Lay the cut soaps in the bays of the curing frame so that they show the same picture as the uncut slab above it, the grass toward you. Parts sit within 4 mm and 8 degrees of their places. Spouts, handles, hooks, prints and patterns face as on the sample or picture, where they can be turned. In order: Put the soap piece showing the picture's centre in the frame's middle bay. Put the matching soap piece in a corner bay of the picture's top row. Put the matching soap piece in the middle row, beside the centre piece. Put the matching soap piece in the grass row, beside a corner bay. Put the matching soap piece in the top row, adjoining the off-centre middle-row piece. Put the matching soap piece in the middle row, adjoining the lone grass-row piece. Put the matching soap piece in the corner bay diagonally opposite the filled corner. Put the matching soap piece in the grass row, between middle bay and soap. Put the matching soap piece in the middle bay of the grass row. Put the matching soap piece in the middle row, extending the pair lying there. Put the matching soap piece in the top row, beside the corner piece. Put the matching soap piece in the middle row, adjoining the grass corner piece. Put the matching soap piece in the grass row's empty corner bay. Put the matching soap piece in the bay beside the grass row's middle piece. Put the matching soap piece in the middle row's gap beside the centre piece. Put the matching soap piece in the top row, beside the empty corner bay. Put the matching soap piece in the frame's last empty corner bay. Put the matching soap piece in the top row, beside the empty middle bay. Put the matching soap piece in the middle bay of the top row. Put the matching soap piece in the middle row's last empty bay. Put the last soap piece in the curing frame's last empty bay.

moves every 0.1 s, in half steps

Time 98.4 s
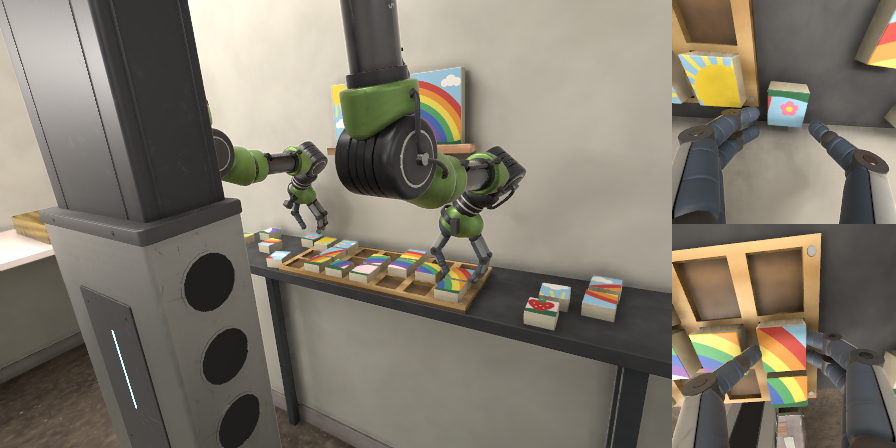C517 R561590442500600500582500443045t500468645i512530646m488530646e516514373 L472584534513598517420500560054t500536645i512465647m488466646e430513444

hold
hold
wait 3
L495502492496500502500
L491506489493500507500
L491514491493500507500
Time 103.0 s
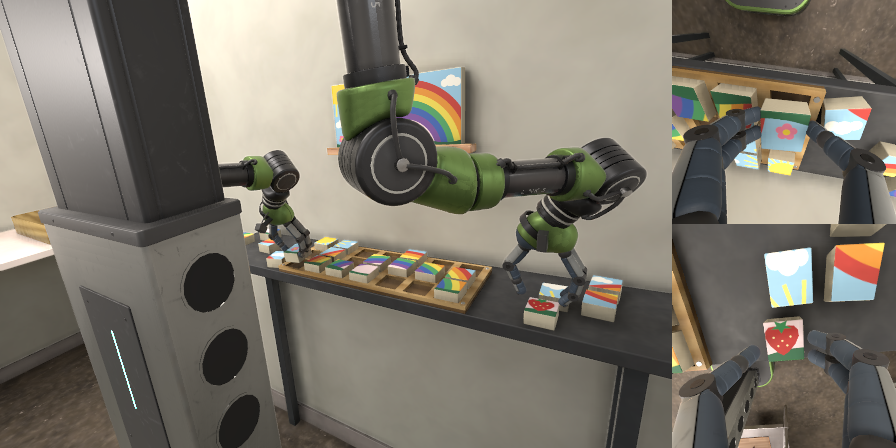C517 R586585405506599509582500443052t500465645i512534647m488534646e515514370 L464584487524596516419511557045t500531645i512469647m488469646e400510414

R498500500
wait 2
R500514498t500497500i500503500m500503500 L496512500500500498500
R500528498 L494522501
R500538498500502500500 L490524499
R498536498 L488516499
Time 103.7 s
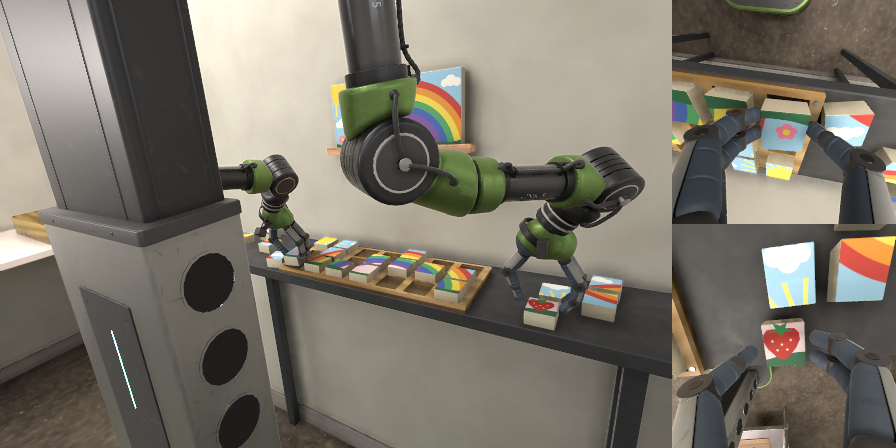C517 R586589405506599508582500442057t500462645i512536646m488536646e516514370 L463587487525596515419512557045t500531645i512469647m488469646e400510414

R498528498 L492510499499500508500
R498518498 L500508500497500516500
L506510499494500525500
L508510501494500525500
R498500500 L506508499496500518500
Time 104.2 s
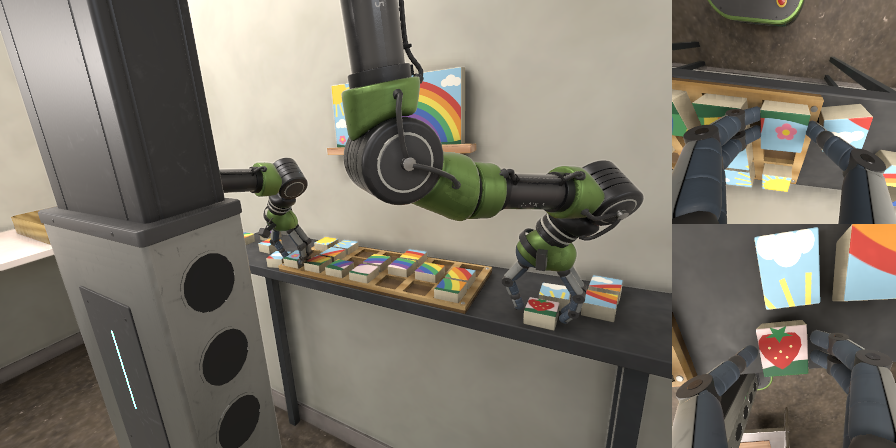C517 R586593405506599508581500442057t500462645i512537646m488537646e517514370 L463589487514598513418504557045t500531645i512469647m488469647e404512419

L502502500
hold
hold
Lt500488498i500512497m500512497
hold
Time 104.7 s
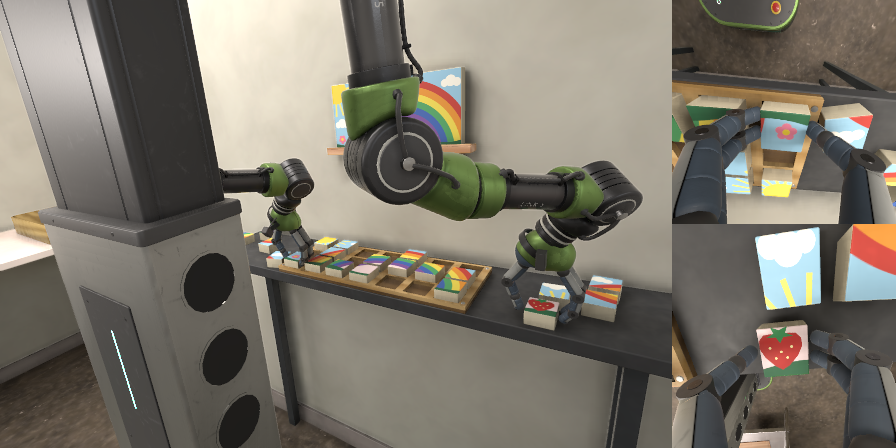C517 R586593405506599508581500442057t500462645i512537646m488537646e516514370 L464590487510599512418501557045t500531645i512469647m488469647e406512420

Rt500505500i500495500m500495500 Lt500494499i500506499m500506499
Lt500500499i500499500m500499500
Ri500495500m500495500 Lt500501499i500498500m500498500
Rt500505500i500495500m500495500 Lt500502500i500497500m500497500
Ri500495500m500495500 Li500497500
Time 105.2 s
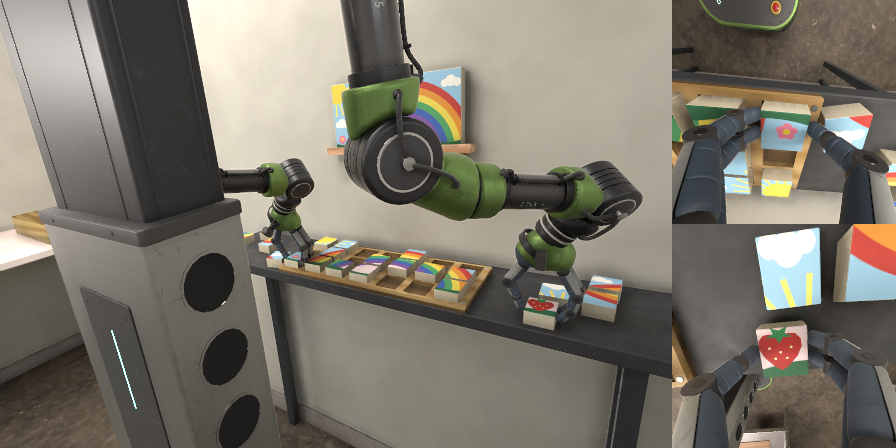C517 R586593405506599508581500442048t500467645i512532647m488532647e517514370 L464590487510599512418501557049t500533644i512468647m488467647e406512420

Rt500500501i500499500m500499500
Rt500505499i500496499m500496499 L500500498m500499500
Rt500510498i500493499m500493499 Li500497500
Rt500514497i500490498m500490498
Rt500513497
R500492498t500514497i500489498m500489498 L498494498i500496501
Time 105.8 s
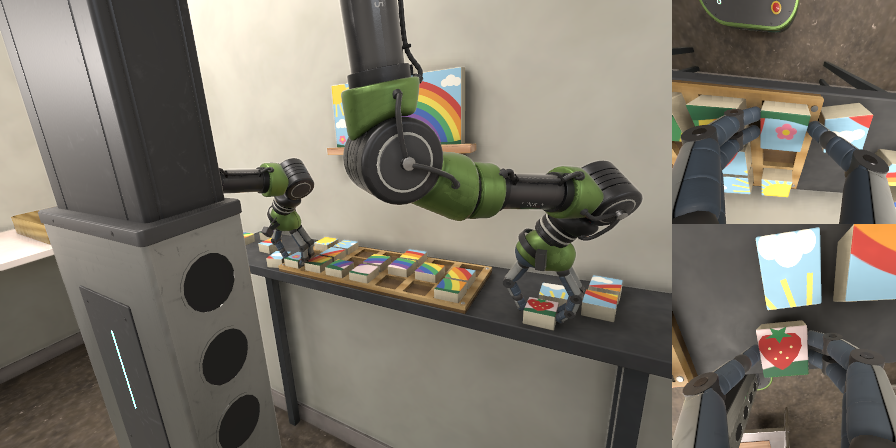C517 R586593405506599508581500442045t500469645i512531647m488531647e517514370 L464590487510599512418501557051t500534645i512468647m488466646e406512421

R500478498t500513497 L498480498i500495501
R498462500 L496464500
R496446500 L494448505i500498500
R487440507 L485446515i500501499
R475444514500500498500 L475450530498500502500t500501500
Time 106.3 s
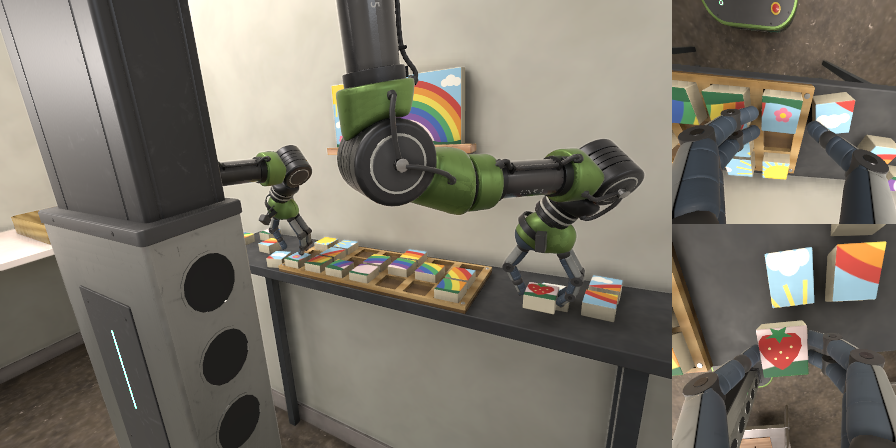C517 R585584406506599508581500442045t500469645i512531647m488531647e514514370 L463581489510599512418501557052t500534645i512464647m488466646e405512419

R456460528502500496500 L458466550
R437478540502500496500 L444480569496500504500t500501501
R420490552501500494500 L430492587496500504500
R407496561501500494500 L423496597494502505500
R400498565501500494500 L417498602494502505500
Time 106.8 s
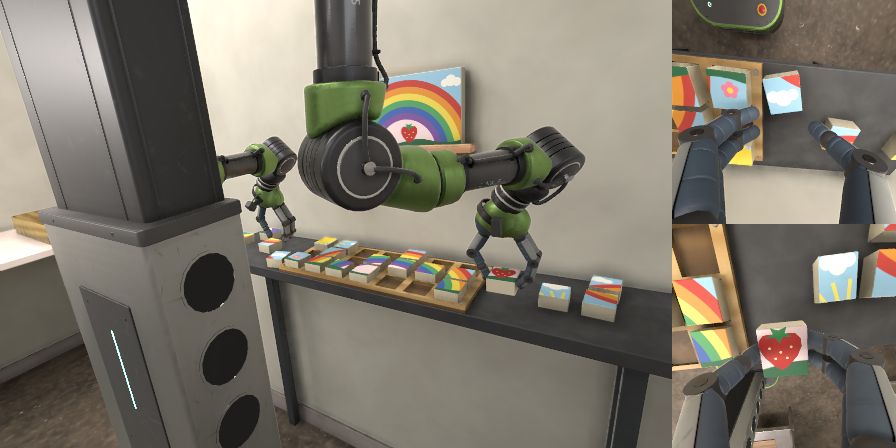C517 R571580416510599509581497442045t500469645i512531647m488531647e503514365 L450578506507599508418501558053t500536646i512465647m488466646e412513418

R398500566503498494500 L415498604496502504500
R398500566503498494500 L415500604497500506500
R398500566503500494500 L415500606497500506500
R396498568503500494500 L417500606497500506500
R396498568503500494500 L417498606496502504500
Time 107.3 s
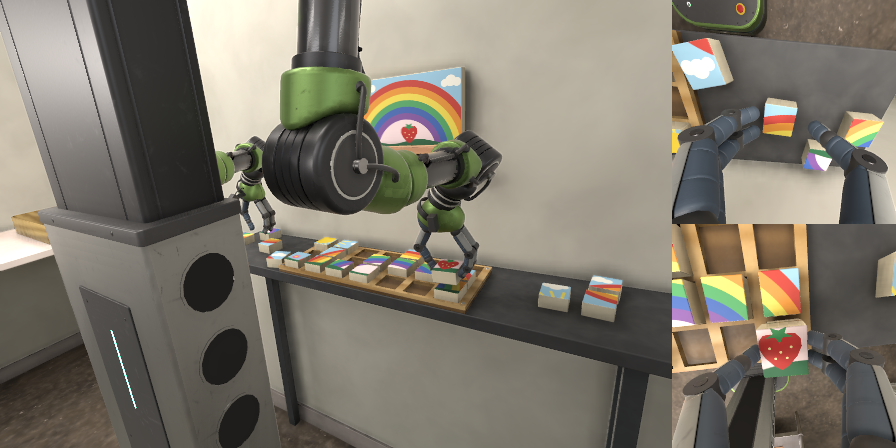C517 R548580431516598510581493442045t500469645i512531647m488531647e496511353 L431578528504600504419501558053t500536646i512465647m488466646e421514431

R398498568503498494500 L417498604496502504500
R398500566503500494500 L417498602496500504500
R405500563503500494500 L424500593497500506500
R415502556 L435502580
R432506546502498496500 L451510561498502504500
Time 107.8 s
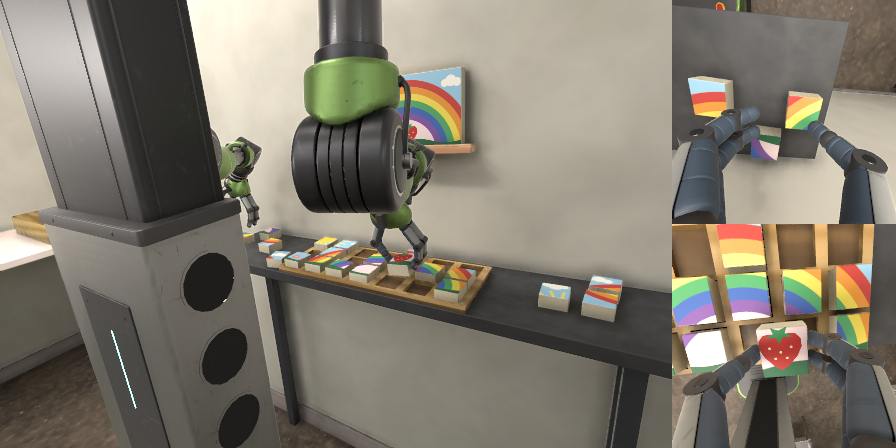C517 R528580445520597511581489442045t500469645i512531647m488531647e504511347 L415578549501600501419501559053t500536646i512465647m488466646e423512451

R449516533 L466520541
R468524519502500498500 L480526522498500502500
R485526507 L491528509
R494520501502500500500 L498522500
hold
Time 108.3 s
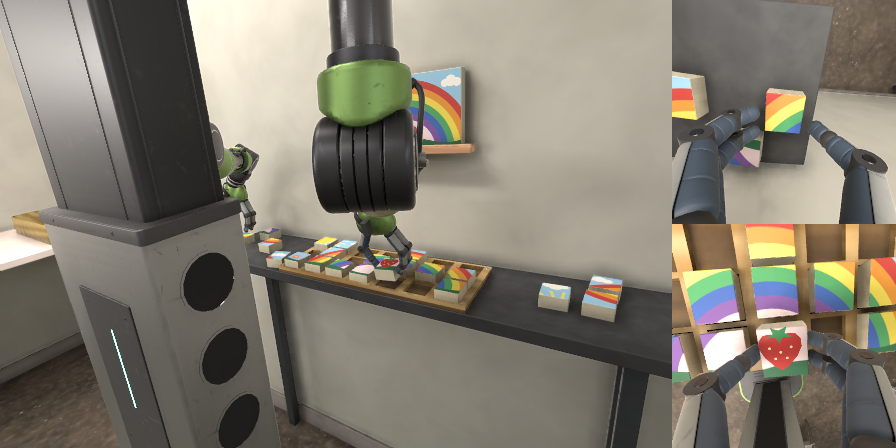C517 R522585449522597511581488442045t500469645i512531647m488531647e508512349 L411584554500600499419500559053t500536646i512465647m488466646e422510459

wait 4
R502500498 L502498498
hold
hold
hold
R500510498 L500514496t500503500i500498500m500497500
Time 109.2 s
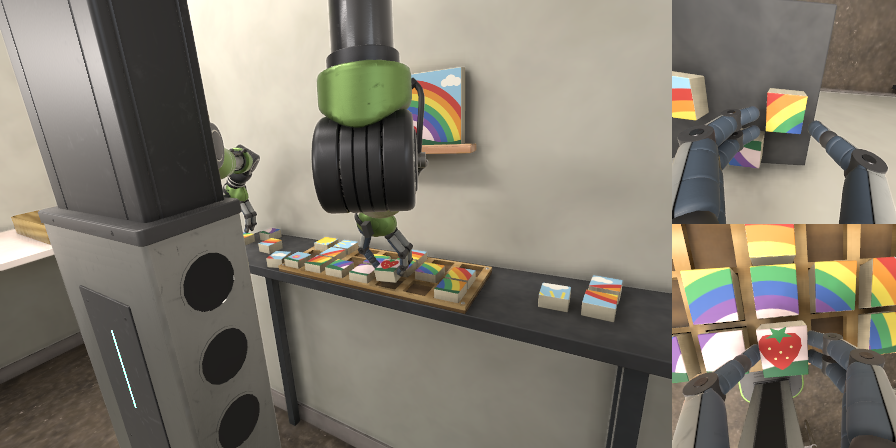C517 R523585449522597511581489443045t500469645i512531647m488531647e508512349 L412584554500600500419500559053t500536646i512465647m488466646e422510459

R498520496500502500500 L500530496
R494522497 L500538496
R489516495498500502500 L500534498
R494510497499500510500 L500526498
R502508498498500518500 L502518498
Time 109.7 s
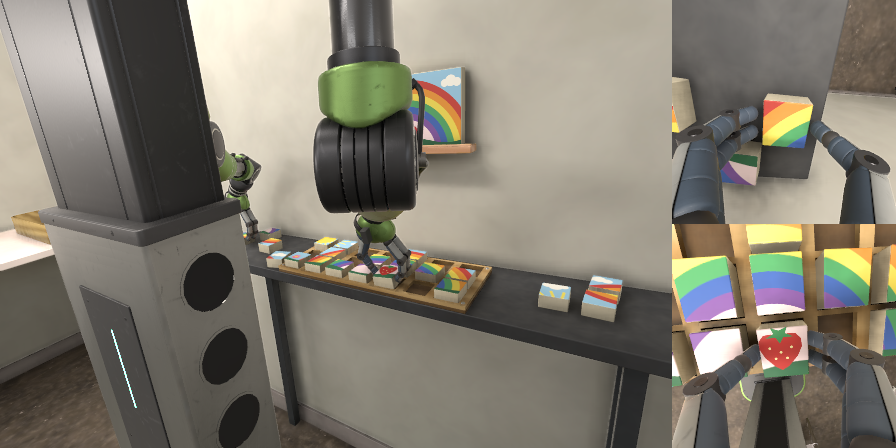C517 R521589448519598510581491442045t500469645i512531647m488531647e508512350 L412592553500600499419500559058t500538646i512464647m488463646e422510461

R508510499496500524500
R510512499496500524500 L500502498
R508508499497500516500
hold
L500498498
